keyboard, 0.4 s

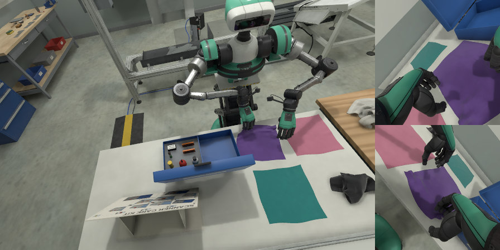R 240 876 661, -8 99 14, 38 16 -91, 43, tips 15 18 124, 21 75 125, 4 77 125, -13 74 122, -28 76 109. L 400 861 562, 0 100 0, 29 1 96, 45, tips 15 -17 124, 21 -77 125, 4 -76 125, -13 -77 122, -27 -79 109. Base. Camera 1781, -11 78 61, 99 14 0

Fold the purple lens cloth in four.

R> a9 r2 s36 k3 e2 l1 thumb 0 3 0 index 0 1 0 middle 0 -1 -1 ring 0 -1 0 L> a12 f9 s4 e3
